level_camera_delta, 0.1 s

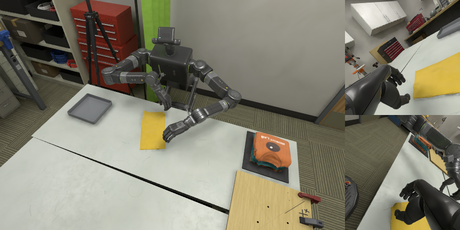R -33 953 981, -10 99 4, 87 11 -49, 36, tips 15 21 125, 21 72 125, 4 72 126, -13 73 122, -27 75 109. L -2 942 701, -41 90 -17, 81 44 37, 32, tips 15 -23 124, 21 -71 125, 4 -70 126, -12 -71 121, -28 -73 110. Base. Camera 1026, 2 73 68, 100 -2 0

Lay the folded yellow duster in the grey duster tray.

R501497500500501497500t500500500i500500500m500499500r500500500l500500500 L502496500499498497501t500500500i500501501m500500500l500500500 B500500500
